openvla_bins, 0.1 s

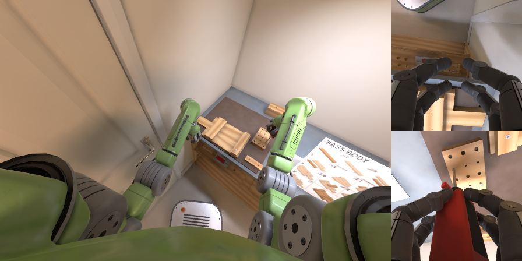R 447 9 734, 17 38 91, -60 -69 40, 11, tips 19 -12 144, 18 16 145, -18 26 146, -18 -22 145. L -24 44 779, 0 56 83, -83 -47 32, 13, tips 18 15 147, 18 -15 147, -18 -14 147, -18 14 147. Base. Camera 793, 0 -55 -83

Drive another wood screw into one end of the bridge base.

129 124 123 128 128 128 0 128 128 128 128 128 128 128 128 128 128 128 128 126 129 127 128 125 124 27 128 128 128 128 128 128 128 128 128 128 128 128 128 128 128
